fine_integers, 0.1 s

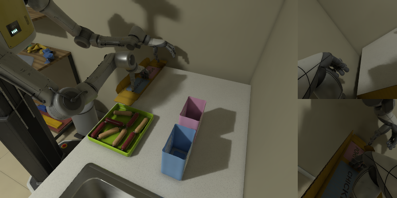R 572 104 9, 4 -2 -100, 52 85 0, 104, tips 8 -20 127, 25 122 129, 7 123 127, -11 123 126. L 756 258 84, 42 -7 -91, -89 16 -42, 87, tips 10 2 133, 25 -102 136, 7 -102 136, -12 -102 131. Base. Camera 575 -757 607, 5 77 -64, 100 -8 -1
57174,10364,941,8425,29818,-123,10370,770,-1975,12737,2478,12237,12861,702,12314,12693,-1106,12284,12588,75613,25841,8374,-18159,21584,-4734,8747,1008,162,13349,2527,-10199,13571,678,-10211,13574,-1165,-10242,13094,0,0,0

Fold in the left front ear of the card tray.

57093,9933,-1243,8598,29905,-533,10370,773,-359,13232,2478,11453,13169,602,12046,12882,-1114,12304,12582,74166,29014,10359,-18169,21617,-4725,8624,1077,-13,13387,2524,-10212,13570,675,-10223,13575,-1162,-10255,13094,0,1,-1
